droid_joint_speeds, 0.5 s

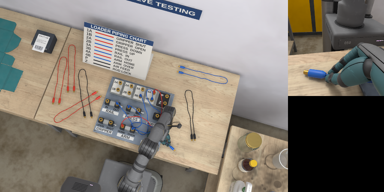R joints 12 43 1 86 -15 101 -140, 356 -144 8, -35 -54 -77, -84 55 0, 0, tips 13 32 105, 14 44 106, 6 37 54. Torso joints 496. Base. Camera 31 -60 1957, 28 7 -96, 29 -96 2

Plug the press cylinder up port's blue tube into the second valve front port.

[0.02, -0.78, 0.02, 0.24, 0.06, -0.05, 0.04, 1.00, 0.000, 0.000, 0.000, 0.000, 0.000, 0.000, 0.000, 0.002, -0.001, 0.000, 0.000, 0.000, 0.000]
